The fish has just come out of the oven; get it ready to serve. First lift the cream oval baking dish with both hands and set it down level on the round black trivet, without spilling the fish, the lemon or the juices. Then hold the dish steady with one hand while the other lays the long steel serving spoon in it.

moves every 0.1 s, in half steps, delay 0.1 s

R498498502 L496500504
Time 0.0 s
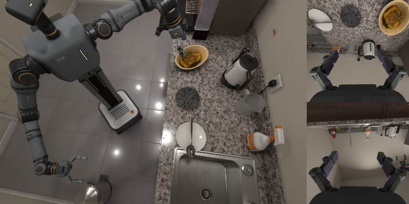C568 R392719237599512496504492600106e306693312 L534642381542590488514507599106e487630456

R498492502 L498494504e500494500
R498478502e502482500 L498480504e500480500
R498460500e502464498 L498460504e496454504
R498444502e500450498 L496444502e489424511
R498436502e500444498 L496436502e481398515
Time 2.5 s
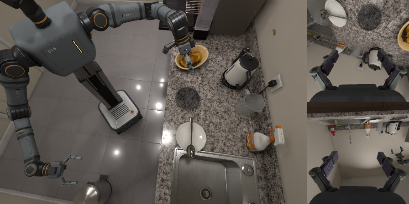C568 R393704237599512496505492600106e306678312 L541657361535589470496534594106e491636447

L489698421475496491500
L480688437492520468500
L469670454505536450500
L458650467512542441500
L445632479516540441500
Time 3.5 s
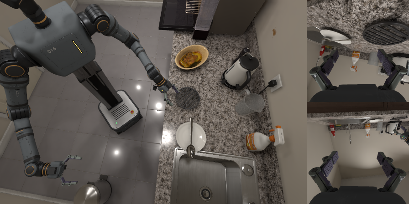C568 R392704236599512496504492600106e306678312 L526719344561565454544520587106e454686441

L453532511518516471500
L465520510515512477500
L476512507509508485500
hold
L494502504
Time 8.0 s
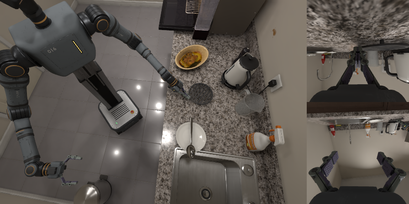C568 R393704236599512496504492600106e306678312 L552738356568557455556499583000e459684438

L465454580521496489500
L466468606529494486500
L469482622533492486500
L474488628535490486500
L476490630537488486500
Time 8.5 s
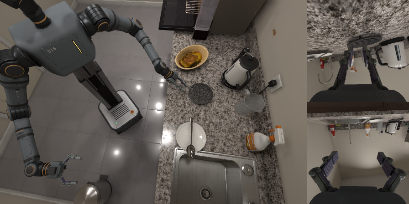C568 R392703237599512497504492600106e306678312 L545731375574558467552480583033e461672456

L478490632537488486500
L478492632537488484500
L476494630535490484500
L476500624531492486500
L477506616525492490500
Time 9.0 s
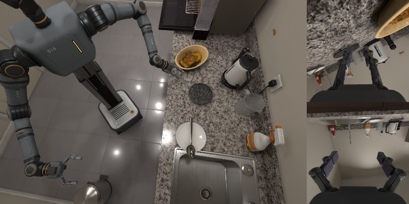C568 R392703237599512497504492600106e306678312 L541730402583555488542454578034e470650468

L482512593518494495500
L486512569512496499500
L490508541
hold
L496500508
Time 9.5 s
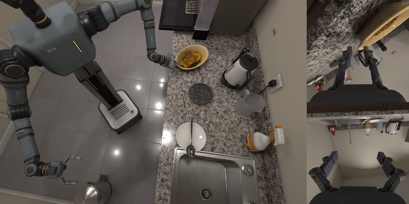C568 R393703237599512496505492600106e306678312 L538732417584554495539445573034e479634464

hold
hold
hold
L516506503
L532516504502498498500
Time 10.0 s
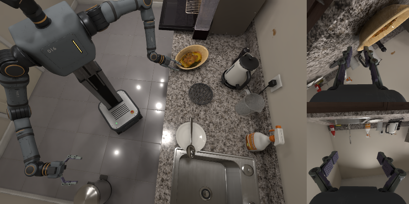C568 R392703237599512496504492600106e306678312 L538733418584554496539444573034e479634464

L540522504
L534524504
L522516501
hold
hold
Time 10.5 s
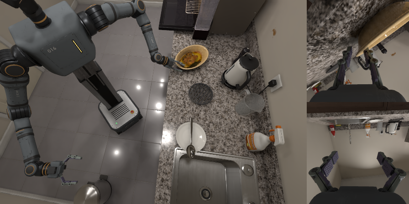C568 R392703237599512496505492600106e306678312 L545737419585553498538443573034e468649470

L500498500500500500466
L498498502
hold
hold
hold
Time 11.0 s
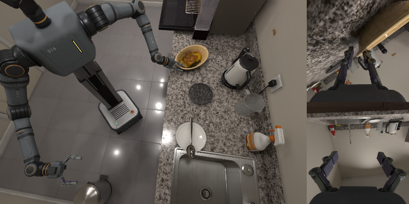C568 R392703237599512496504492600106e306678312 L546737418585553498538443573020e467650470

hold
L498500500498500500500
hold
hold
hold
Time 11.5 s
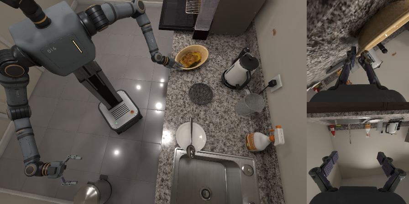C568 R392704237599512496504492600106e306678312 L546737419585553497538443573013e467649470

hold
hold
L493500486498494500500
L490500473498488500500
L485500453496482500500
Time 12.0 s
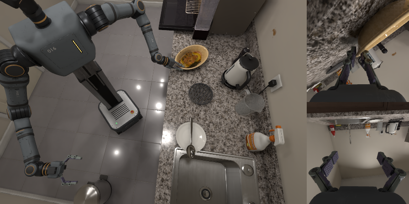C568 R392703237599512496504492600106e306678312 L546737418585553499537442573013e467650470

L482500435494476498500
L477500417494472498500
L474500401496468498500
L471500394496468498500
L469500392496468500500
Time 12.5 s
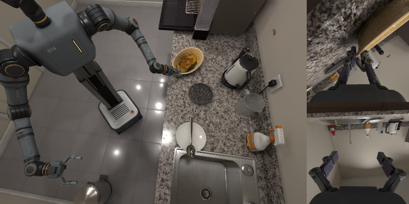C568 R392703237599512496505492600106e306678312 L542737404583553515522442578012e454673461

L469500392494470500500
L469500392494472500500
L469500392494476500500
L467500392496478500500
L467500392496480500500
